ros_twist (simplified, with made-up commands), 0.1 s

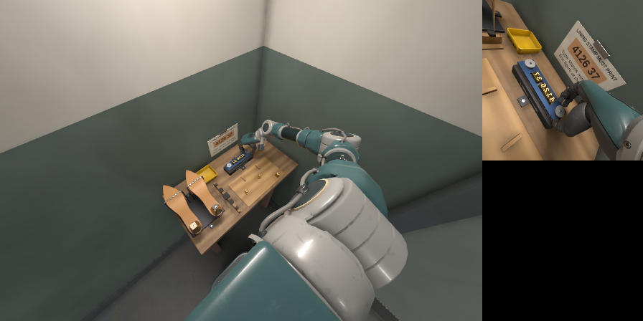R 499 -456 862, 0 0 -100, 88 47 0, 35, tips 15 22 124, 24 72 125, 6 71 125, -10 40 65, -21 39 60. Base. Head -42 55. Camera 106 -55 1579, 42 -38 -82, -67 -74 0

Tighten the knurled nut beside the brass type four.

twist: {linear: {x: 0.000, y: 0.000, z: 0.000}, angular: {x: 0.00, y: 0.00, z: 0.00}}
gripper: {position: 0.026}
thumb: {thumb_x: 0.000, thumb_y: 0.010, thumb_z: 0.000}
index: {index_x: 0.000, index_y: -0.010, index_z: 0.000}
middle: {middle_x: 0.000, middle_y: -0.013, middle_z: 0.000}
ring: {ring_x: 0.000, ring_y: 0.000, ring_z: 0.000}
little: {little_x: 0.000, little_y: 0.000, little_z: 0.000}
cmd_vel: {linear: {x: 0.000, y: 0.000}, angular: {z: 0.00}}
head: {pan: 0.00, tilt: 0.00}
